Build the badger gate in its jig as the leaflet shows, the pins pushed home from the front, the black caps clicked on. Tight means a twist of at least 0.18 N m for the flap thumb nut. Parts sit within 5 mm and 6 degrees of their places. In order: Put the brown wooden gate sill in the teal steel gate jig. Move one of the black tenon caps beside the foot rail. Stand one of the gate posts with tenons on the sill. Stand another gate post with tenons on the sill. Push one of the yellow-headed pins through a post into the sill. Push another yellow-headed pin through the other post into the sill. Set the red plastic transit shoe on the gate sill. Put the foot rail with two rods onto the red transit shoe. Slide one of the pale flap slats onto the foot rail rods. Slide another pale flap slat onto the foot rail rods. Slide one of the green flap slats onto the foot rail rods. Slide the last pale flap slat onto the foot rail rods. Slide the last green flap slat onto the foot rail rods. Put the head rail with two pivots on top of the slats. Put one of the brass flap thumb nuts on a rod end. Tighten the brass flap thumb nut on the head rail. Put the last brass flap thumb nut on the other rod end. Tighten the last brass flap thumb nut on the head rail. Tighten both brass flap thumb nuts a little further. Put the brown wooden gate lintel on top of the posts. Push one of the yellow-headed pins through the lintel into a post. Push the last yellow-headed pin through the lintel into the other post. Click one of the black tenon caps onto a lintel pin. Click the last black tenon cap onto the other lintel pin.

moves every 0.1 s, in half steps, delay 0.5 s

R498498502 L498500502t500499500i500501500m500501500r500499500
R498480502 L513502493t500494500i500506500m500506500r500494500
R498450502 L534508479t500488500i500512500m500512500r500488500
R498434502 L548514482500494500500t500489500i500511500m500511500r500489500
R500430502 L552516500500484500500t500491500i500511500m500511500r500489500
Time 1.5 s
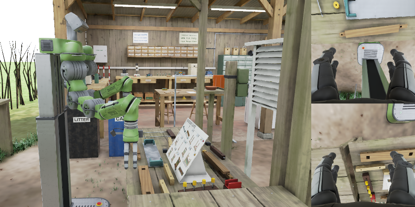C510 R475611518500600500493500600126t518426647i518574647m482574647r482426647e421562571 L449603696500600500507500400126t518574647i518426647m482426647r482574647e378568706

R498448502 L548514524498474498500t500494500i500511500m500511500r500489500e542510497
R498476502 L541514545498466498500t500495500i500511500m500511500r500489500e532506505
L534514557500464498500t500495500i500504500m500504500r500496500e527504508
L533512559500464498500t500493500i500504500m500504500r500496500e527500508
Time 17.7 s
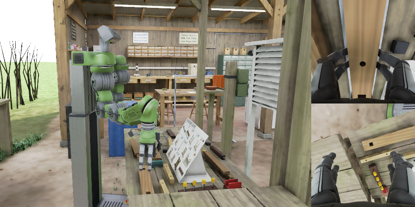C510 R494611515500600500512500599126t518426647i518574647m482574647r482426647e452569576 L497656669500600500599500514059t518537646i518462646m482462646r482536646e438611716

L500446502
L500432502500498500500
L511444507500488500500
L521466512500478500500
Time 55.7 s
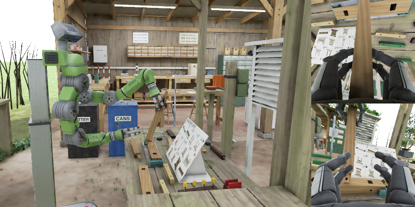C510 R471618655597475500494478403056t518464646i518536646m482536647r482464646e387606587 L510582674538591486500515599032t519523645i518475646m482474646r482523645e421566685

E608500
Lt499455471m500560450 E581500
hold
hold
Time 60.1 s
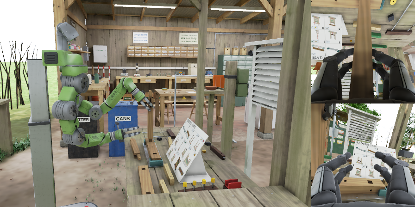C510 R471618655597475500494478403056t518464646i518536646m482536647r482464646e387606587 L492587700569572510485501599032t518523645i518475646m482474646r482523645e394595690

hold
hold
hold
L497500501
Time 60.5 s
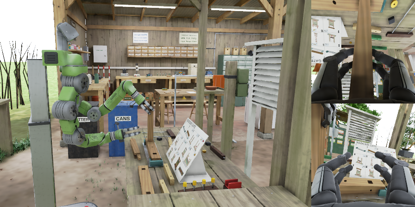C510 R471618655597475500494478403056t518464646i518536646m482536647r482464646e387606587 L492593700568572510485501599032t518523645i518475646m482474646r482523645e391598689

L498502499t501455472i499560449m499560450r499443454
L498502499
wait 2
Lt500474490i499539481m499538482r499464483
Lt499500500i500501500m500501500r500499500
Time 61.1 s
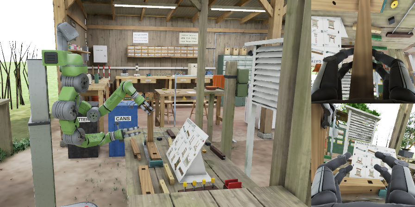C510 R471618655597475500494478403056t518464646i518536646m482536647r482464646e387606587 L492593700569572510485501599032t518523645i518475646m482474646r482523645e391598689

Lt500501500i500499500m500499500r500500501
Lt500501500i500499500m500499500r500501500
Lt500501500i500499500m500499500
Lt500502500i500499500m500499500r500501500
Lt500509500i500492500m500492500r500510500
Lt500514500i500488500m500487500r500517500
Lt500510500m500490500r500513500
Lm500495500r500506500
Li500498500
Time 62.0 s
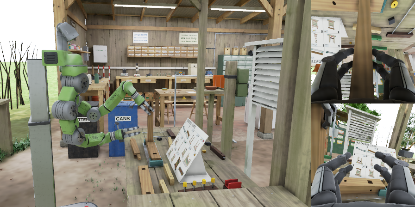C510 R471618655597475500494478403056t518464646i518536646m482536647r482464646e387606587 L492594700569572510485501599038t518526646i518472646m482472646r482526646e391598689

hold
R505494494503502504500 L492492498
R520488481511504510500 L482480496
R534482470517506515500 L468464494
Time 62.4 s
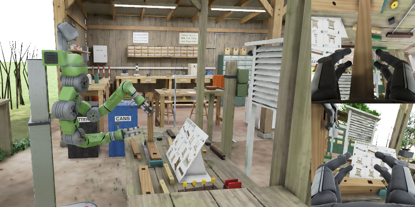C510 R471618655597475500494478403056t518464646i518536646m482536647r482464646e387606587 L492594700568572509485501599060t518539646i518462646m482461646r482539646e390598689

R544474459524510520500 L453450491
R549470452526512524500 L453452491
R553470452526512525500 L469468494
R553470452526512525500 L486484498
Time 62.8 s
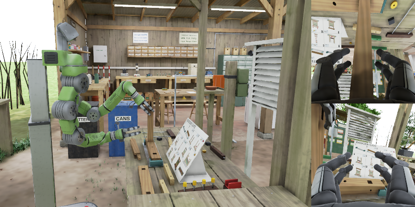C510 R472617654597477498494479402056t518464646i518536646m482536647r482464646e387606587 L491593700568572510485501599063t518539646i518460646m482460646r482540646e390598689

R553470452526512524500
R553472452526512524500 L495508496499492502500
R553470452526512525500 L487526490496480503500
R553470452526512525500 L482538483494470504500
